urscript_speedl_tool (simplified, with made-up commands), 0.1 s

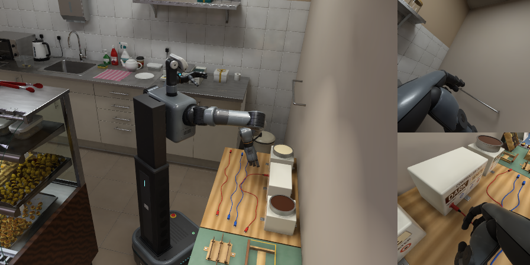R 411 1174 1682, 33 88 33, 4 34 -94, 13, tips 17 26 108, 26 67 109, 6 44 75, -13 40 67. L 45 811 2214, 85 22 -47, -52 43 -74, 96, tips 17 13 122, 29 -106 123, 6 -107 125, -18 -107 121. Base. Camera 1254, 2 49 87, 100 -3 0

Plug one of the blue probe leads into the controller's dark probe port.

right: speedl(in_tool([-0.022, -0.091, 0.042, 0.01, -0.26, -0.91]), a=5)
right: rq_move(220)
right: set_thumb([0.000, 0.000, 0.000])
right: set_index([0.000, 0.000, 0.000])
right: set_middle([0.000, 0.000, 0.000])
right: set_ring([0.000, 0.000, 0.000])
left: speedl(in_tool([0.000, 0.000, 0.000, 0.00, 0.00, 0.00]), a=5)
left: rq_move(0)
left: set_thumb([0.000, 0.000, 0.000])
left: set_index([0.000, 0.000, 0.000])
left: set_middle([0.000, 0.000, 0.000])
left: set_ring([0.000, 0.000, 0.000])
set_base([0.000, 0.000, 0.00])
